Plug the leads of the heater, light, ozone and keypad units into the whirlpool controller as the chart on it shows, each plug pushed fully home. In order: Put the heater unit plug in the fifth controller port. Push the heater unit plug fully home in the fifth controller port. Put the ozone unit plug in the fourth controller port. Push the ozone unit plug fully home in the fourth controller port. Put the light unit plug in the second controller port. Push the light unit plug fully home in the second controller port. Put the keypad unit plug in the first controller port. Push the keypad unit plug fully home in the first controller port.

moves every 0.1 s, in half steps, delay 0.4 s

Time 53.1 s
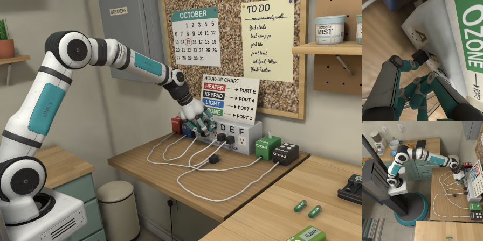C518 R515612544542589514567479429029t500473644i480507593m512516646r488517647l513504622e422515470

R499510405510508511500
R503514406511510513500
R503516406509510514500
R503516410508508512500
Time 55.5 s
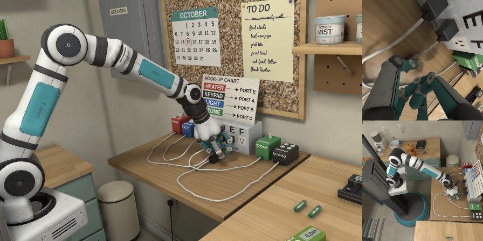C518 R524620508538592511556486418030t500472645i480507593m512516646r488517647l513504622e424511456

R491520486511500507500
R496512489508500504500
hold
hold
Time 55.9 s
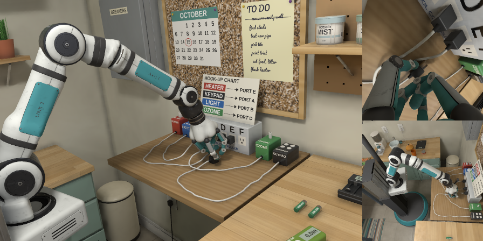C518 R520622511535592517556494418030t500472644i480507593m512516646r488517647l513504622e423510456

hold
hold
hold
R497498499
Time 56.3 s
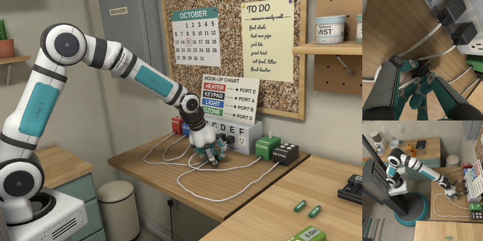C518 R518625510532592522556500417030t500472644i480507593m512516646r488517647l513504622e424511455

R496500499
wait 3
Rt500503502m498497500r503497500
Rt500504502
Rt500504502m498497500
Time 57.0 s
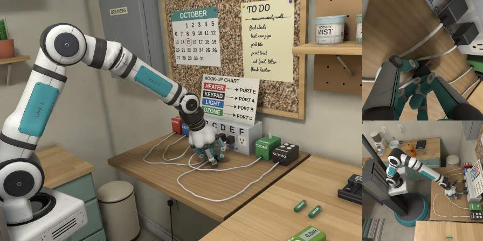C518 R518625510532592522556500417030t500472644i480507593m512516646r488517647l513504622e424510455

Rt500504502m498497500r502497500
R499498498t500504502m498497500r502497500
Rm497497500r502496500
Rt500504501
Rt500504501r501495499
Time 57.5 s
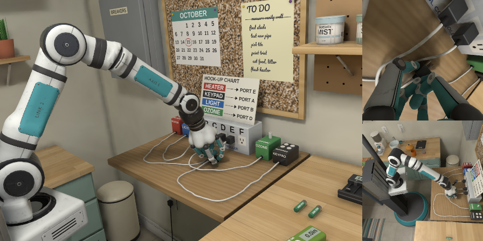C518 R518625510532592522556500417023t500476647i480507593m510514647r490514647l513504622e424510455

Rt500504501m498496500r502494498
Rt500508498r503492496
Rt500514494m499494498
hold
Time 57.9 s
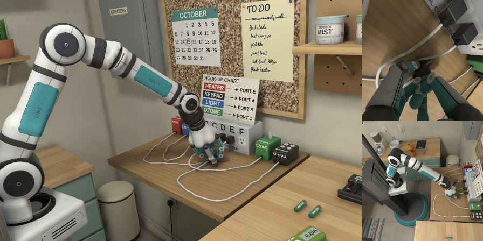C518 R518625510532592522556500417021t500477650i480507593m509514648r491514649l513504622e424510455

R499496498t500511495m499497498r503496497
R499474498t500514494m498495497r503494496
R498446501m498492496r503492496
R496422506500498500500m498491496r502491496
R489418517t500514494m499490496r501490496
